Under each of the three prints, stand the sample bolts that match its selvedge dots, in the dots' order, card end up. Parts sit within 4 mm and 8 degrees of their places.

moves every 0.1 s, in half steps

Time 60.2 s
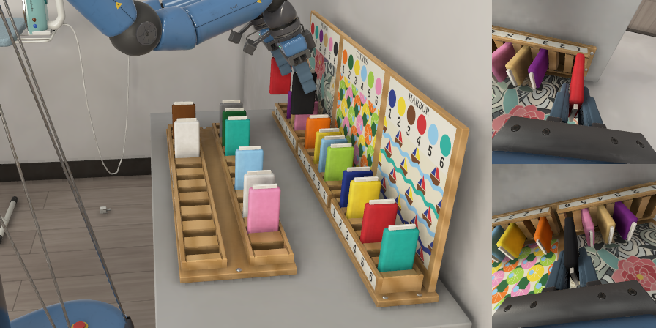C526 R542606561541591506485501599019e453561510 L533610609541591506485500599020e430572589

R536556500 L552524506
R518544497 L528526500
R505528497 L508520499
R500514497 L501510498
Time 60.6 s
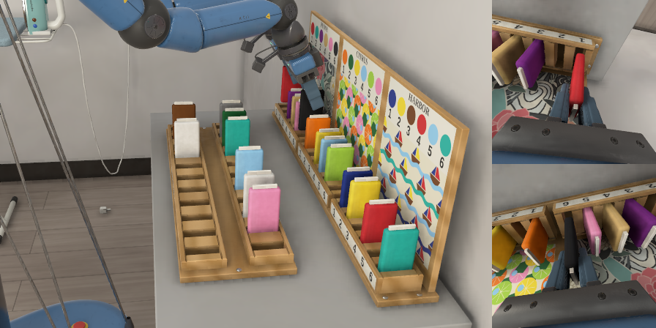C526 R545615561541591506485500599019e456557511 L538615610542591506485500599020e436569590

hold
L498500499
hold
R501504498 L501502498
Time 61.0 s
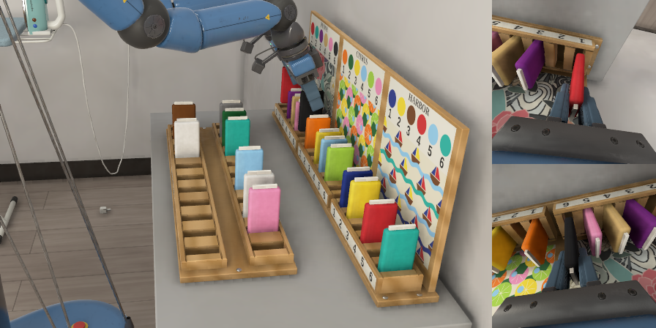C526 R545615561542591506485500599019e456558511 L538615609542591506485500599020e436569590

R501516498 L501514498
R501528498 L498528499
R500538500 L497538500
R500540500 L499540502
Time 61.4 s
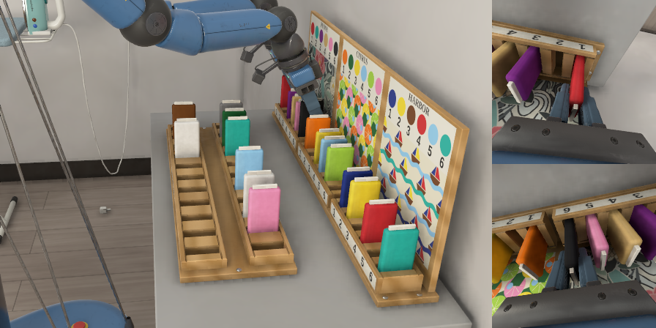C526 R546622561541591506485500599019e457557511 L538622609542591506485500599020e435569590

R500528500 L500528500
R500512500501500498510 L500512500500500500510
R498502499500500500506 L498502499500500500506
hold
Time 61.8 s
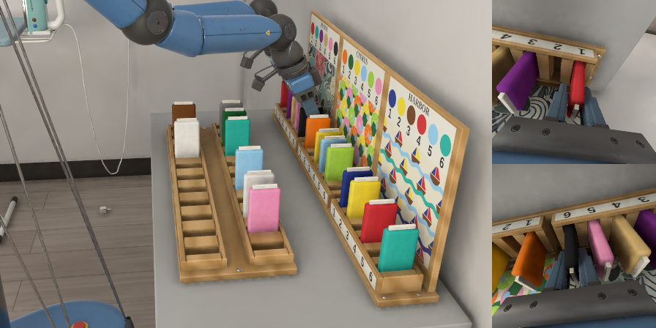C526 R546625561542591506485500599019e458556512 L538625609542591506485500599030e435569590

L500500500
hold
hold
R497496500 L498498499
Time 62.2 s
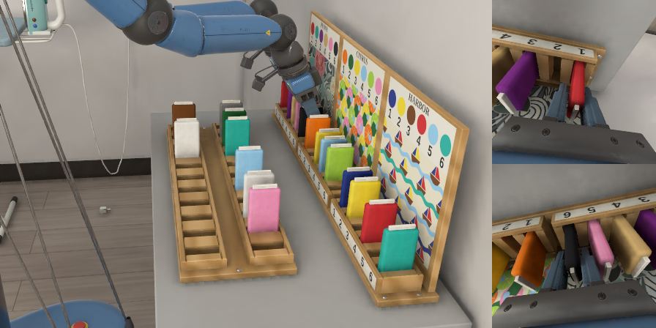C526 R546625561542591506485500599025e458556512 L538625609542591506485500599026e436569590

R483484499 L488488498
R465470495 L477478497
R448454492 L465470495
R433444490 L458462492
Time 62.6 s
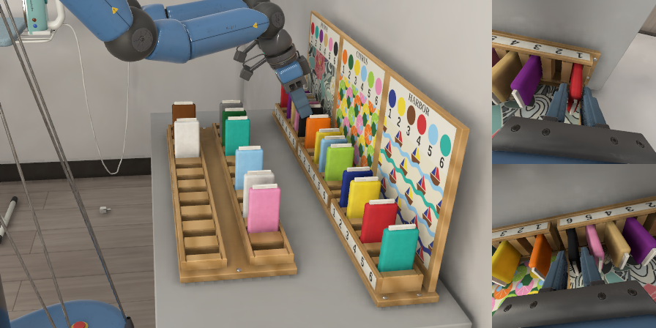C526 R537617560542591506485500599025e450563508 L533620609542591506485500599026e431571589

R422444492 L452458493
R413452494500500500507 L451458494500500500507
R407466498 L449462493
R401480503 L447466493
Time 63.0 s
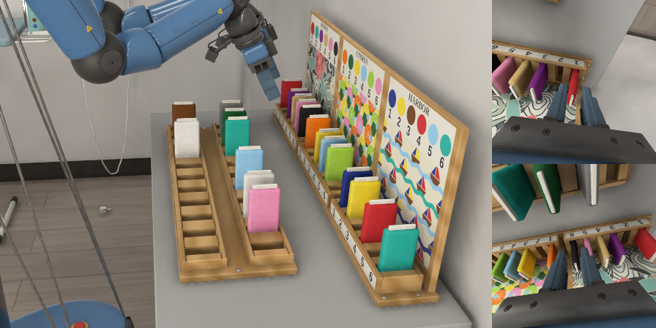C526 R517608559542591507485500599028e437572503 L521611607542590506485500599026e422576588

R398494506 L443474495
R398502506 L438482497
R397504507 L436494497
R398504509 L436502497
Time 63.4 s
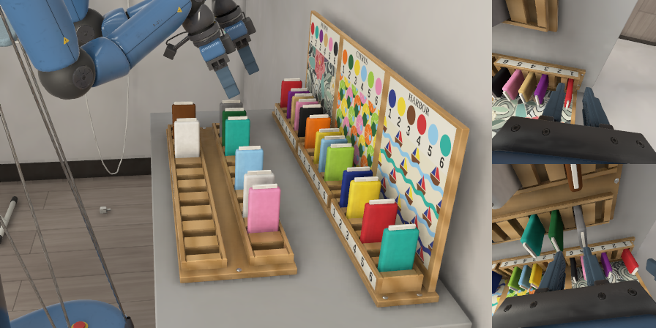C526 R494608560542591507485500599032e424578497 L507608606542591506485500599033e411580586

R405506506 L440506498
R412508504 L446508498
R428508504 L455508495
R445508502 L465508495
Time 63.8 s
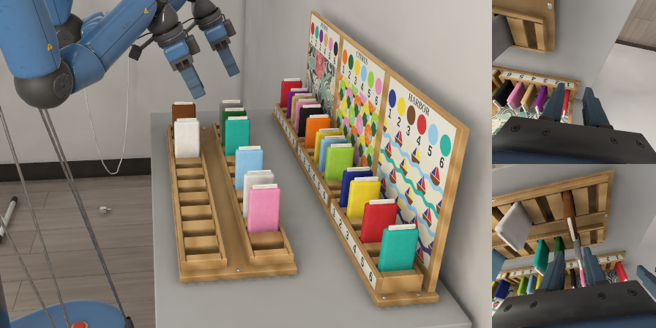C526 R476609561542590506485500599032e415580492 L496609605542591506485500599033e399582584

R463506501 L478506498
R479504501 L487502500
R490504500 L493500499
hold
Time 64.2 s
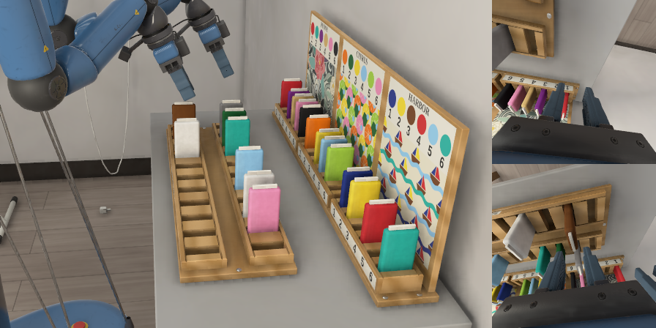C526 R472610561542591506485500599032e413581490 L493610605542591506485500599033e396582583

hold
R500524500
R500548500 L500500500
R500556500
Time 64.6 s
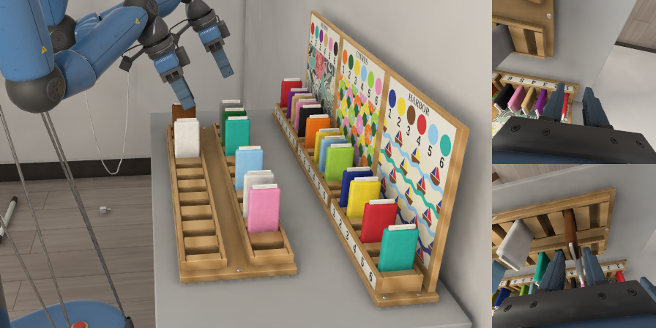C526 R472617561542591506485500599032e412581489 L493610605542591506485500599033e396582583

R499554502
R498540499
R498524499
R500510500
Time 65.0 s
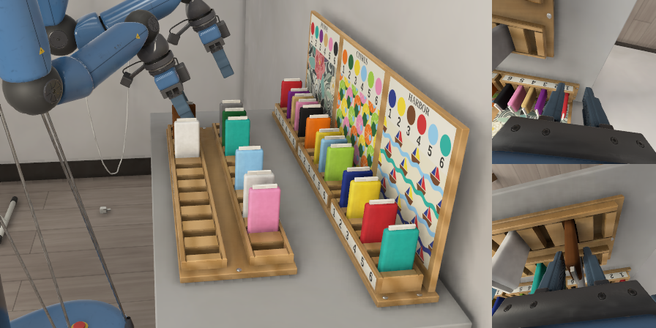C526 R472625561542591506485500599032e412581487 L494610605542591506485500599033e396582583

hold
hold
R500498500500498500467
hold
R500500500
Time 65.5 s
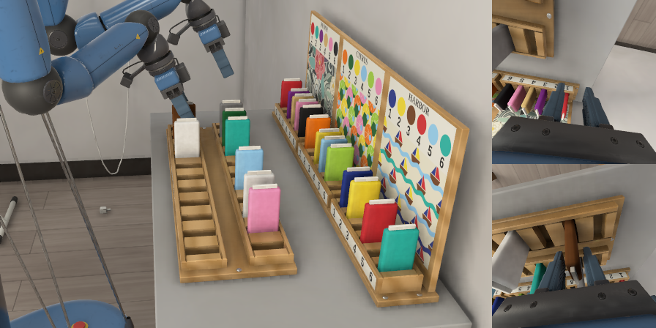C526 R472625561542591507484500599032e412581487 L494610605542591506485500599033e396582583

hold
hold
hold
R500490500 L500500497
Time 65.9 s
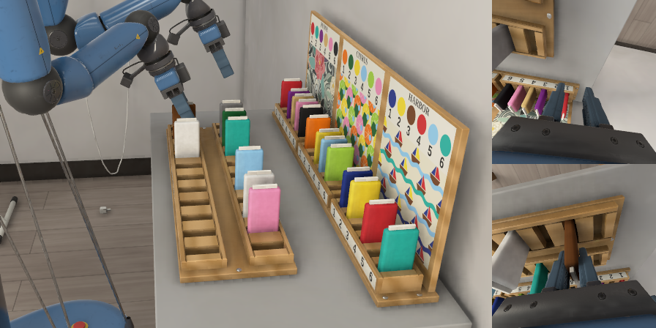C526 R472625561542591507484500599019e412581487 L493610605542591506485500599033e396582583

R500472500 L500498490
R500448500 L502496481
R500426500 L504496475
R502412497 L504496473
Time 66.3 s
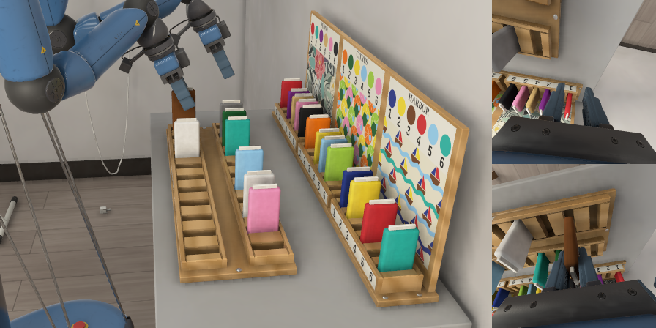C526 R472614561542591507484500599019e413581489 L494609601542591506485500599033e396582582

R506406489 L504494470
R519418469 L504496470
R539446442 L505496468
R554472423 L505496468
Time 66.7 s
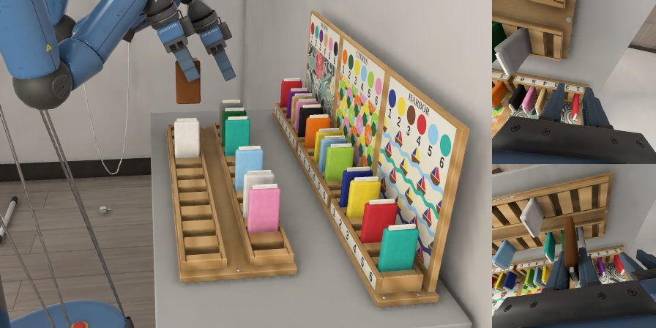C526 R477597554541591507484500599019e415581490 L495609595542591506485500599033e396582582

R559490414 L505496468
R557498412 L506498467
R557500412 L505498468
R557500412 L504498470
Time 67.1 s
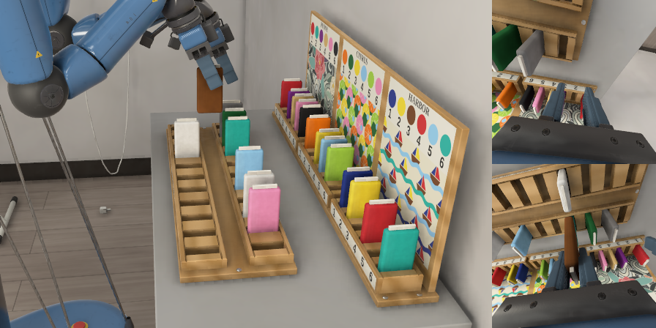C526 R490596535541591507484500599019e415582483 L496608587542591507485500599033e397582581

R557498415 L504498470
R557500415 L504500470
R559500414 L504500470
R559500414 L505500468
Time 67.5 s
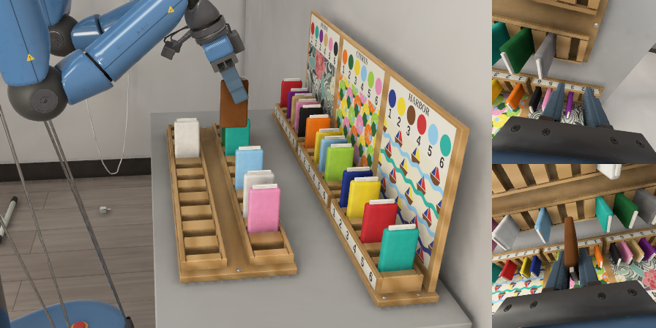C526 R503596516541591507484500599019e417582480 L497608581542591507485500599033e398582580

R556500414 L505500468
R556498414 L504500470
R557498415 L504498470
R557498415 L505500468
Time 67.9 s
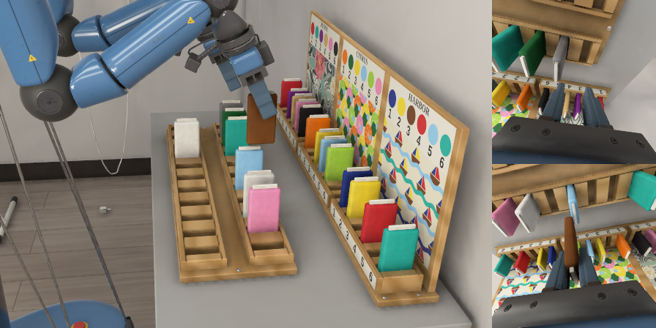C526 R516596497541591507484500599019e423581478 L498608574542591507485500599033e399582579

R557500412 L505500468
R559500414 L505500468
R557498415 L504502470
R557498415 L504502470
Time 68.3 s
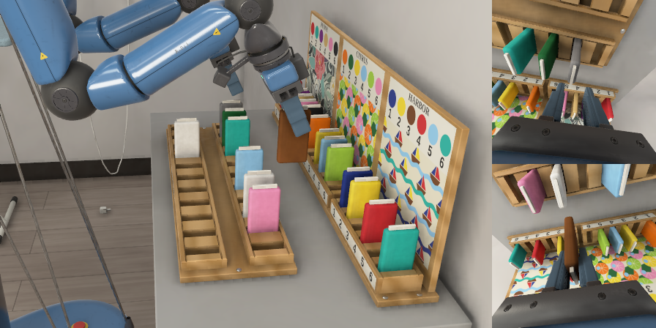C526 R529596477541591507484500599019e433578474 L499608566542591507485500599033e401582578

R560502418 L505502468
R567512428 L505502468
R576526446 L504502470
R579538471 L502504471
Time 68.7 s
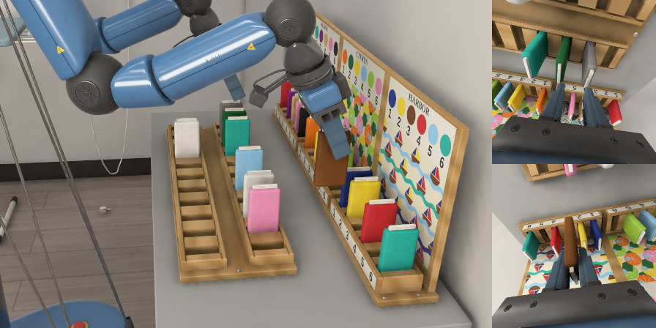C526 R545599461541591507484500599019e446573468 L500609559542591507485500599033e403581577

R578548496 L504504473
R568550508 L503502477
R550548511 L502502481
R529542508 L503502487
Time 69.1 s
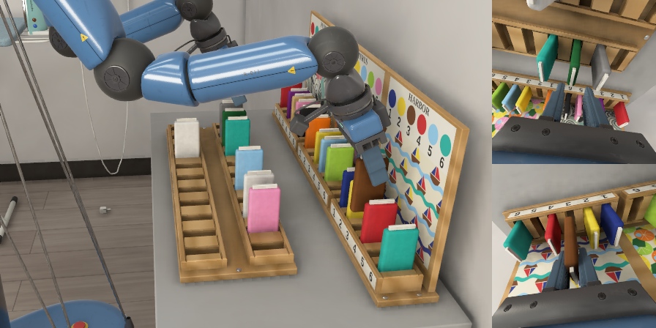C526 R559610461541591507484500599019e457566468 L501610554542591506485500599033e405581575

R513532506 L500500490
R503520505 L499500494
hold
hold
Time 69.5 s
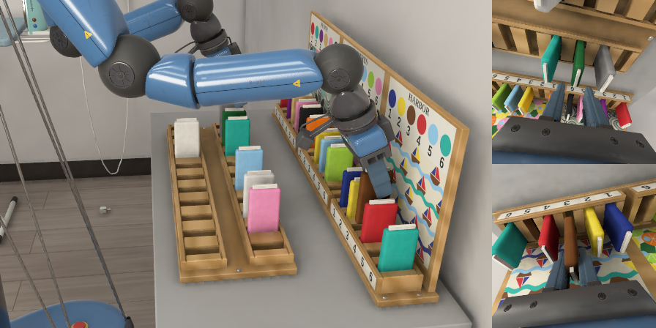C526 R561615462542591507484500599019e458566468 L502610553542591506485500599033e405581575

hold
hold
hold
R500500503 L499498502
hold
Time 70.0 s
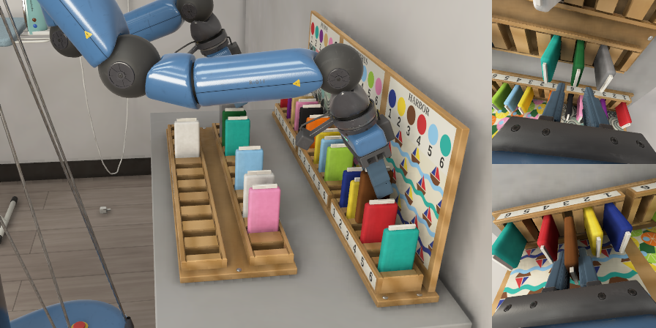C526 R561615462542591507484500599019e458566468 L502610553542591506485500599033e405581575

hold
hold
R498514499
R498530499500502500500
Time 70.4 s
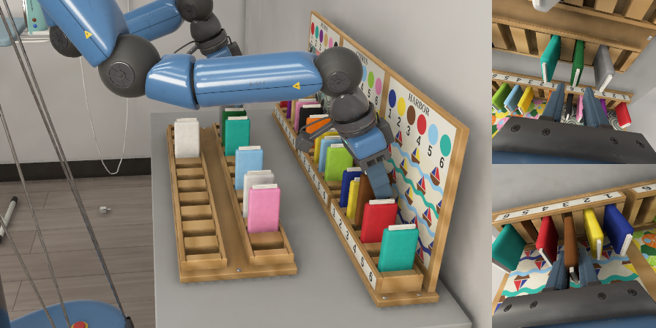C526 R561617462541591507484500599019e458566468 L502610553542591506485500599033e405581575

R498540499
R500540500
R500528500
R500512500500500500510
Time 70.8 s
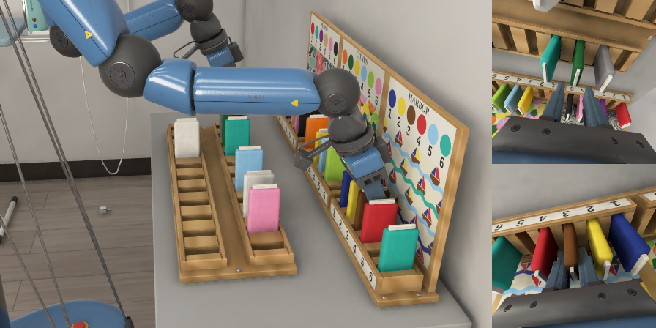C526 R561625462541591506485500599019e458566468 L502610553542591506485500599033e405581575

R499502502500500500507
hold
R500500500
R498498499
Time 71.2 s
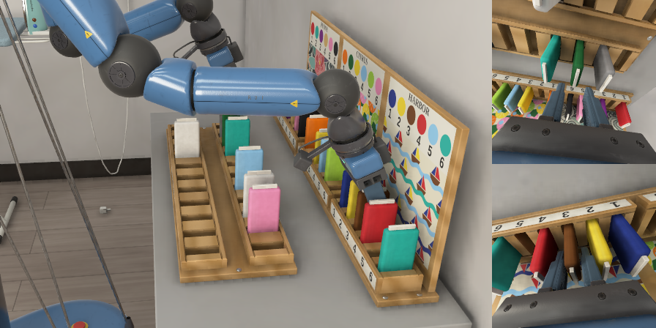C526 R561625462541591506485500599026e458566468 L502610553542591506485500599033e405581575

R484486498
R468470495
R452456493
R442448492
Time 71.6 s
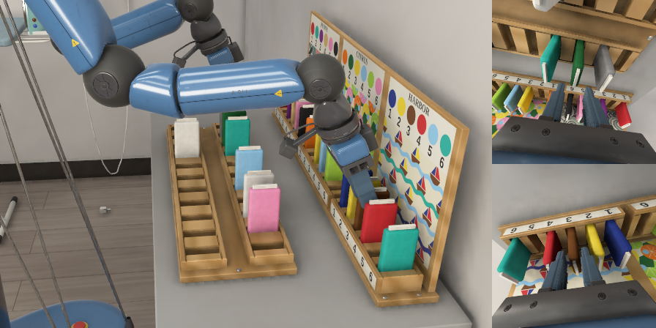C526 R553617461542591506485500599026e451570468 L502610553542591506485500599033e405581575

R431446494
R424450496500500500506
R417464505
R412482511
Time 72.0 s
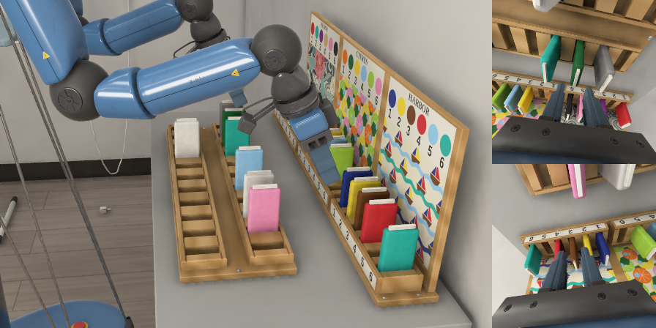C526 R536608461542590506485500599026e438576469 L502610553542591506485500599033e405581575

R413498513
R422506512
R434508509
R449508506
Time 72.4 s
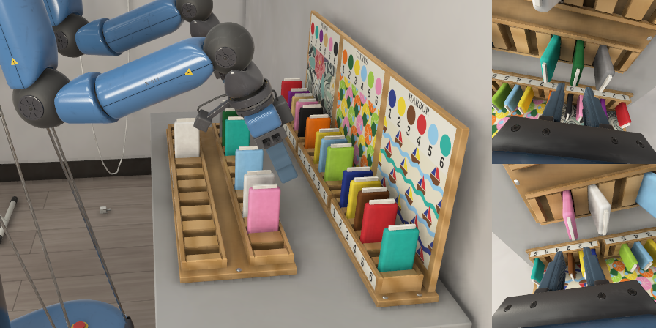C526 R520609463542590506485500599032e422581472 L501610553542591506485500599033e405581575

R465508503
R479506501
R490502500
hold
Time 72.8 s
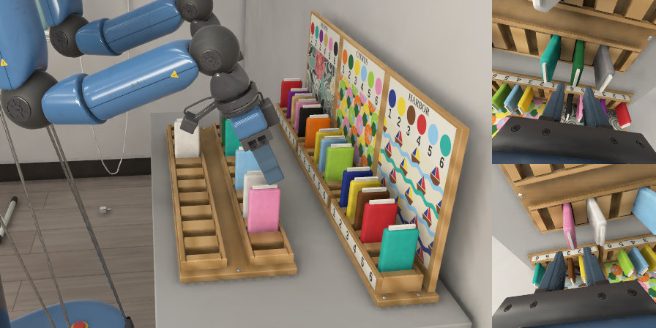C526 R515610463542591506485500599032e416582472 L502610553542591506485500599033e405581575

hold
hold
R500524500 L500524500
R500550500 L500548500
R500558500 L497558500
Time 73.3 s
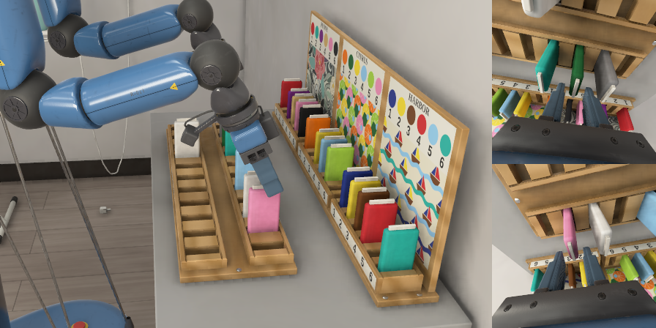C526 R516617463542591506485500599032e415582473 L502617553542591506485500599033e404581575

R500554500 L497554500
R498540499 L500540500
R498524499 L500524500
R500510500 L500510500
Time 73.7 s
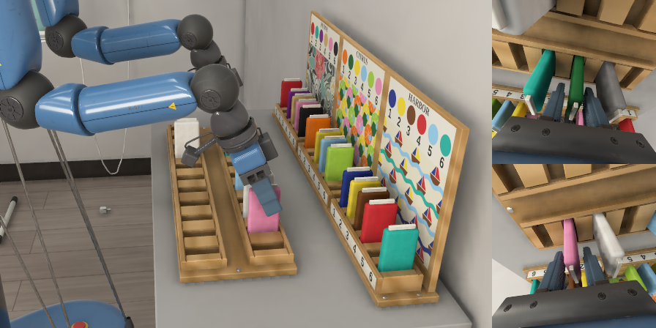C526 R516625463542591506485500599032e413582473 L502625553542591506485500599033e402581576

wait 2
R499498502500500500467 L500500500500500500467
hold
R498500499
hold
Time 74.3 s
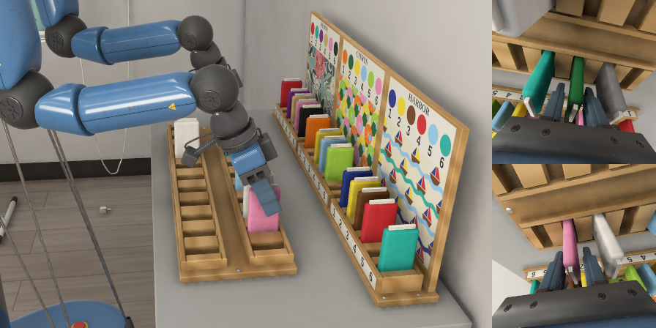C526 R515625463542591506485500599024e413582473 L502625553542591506485500599032e402581576

R500500500
hold
R500496500 L500496500
R500482500 L500478500
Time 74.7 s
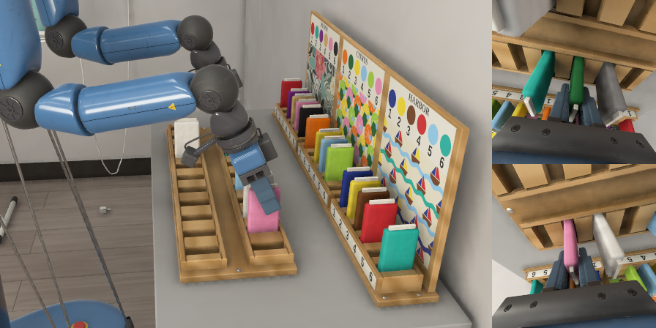C526 R515624463542591506485500599019e413582473 L502625553542591506485500599019e402581576

R504466501 L502458501
R516448502 L509436502
R532438505 L519418502
R555444511 L533408501
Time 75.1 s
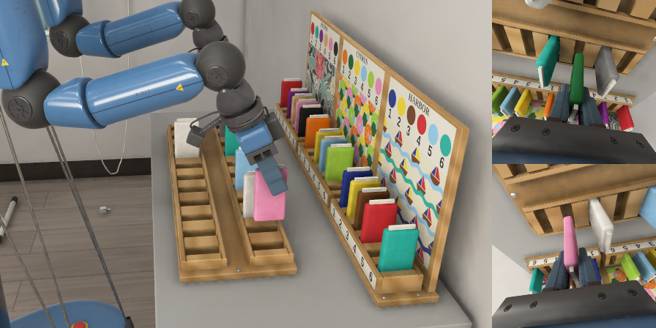C526 R519614464542591506485500599019e419582472 L504611553542591506485500599019e407580575

R571456521 L548410495
R570470541 L562428473
R562480560 L573452451
R549488573 L574476433
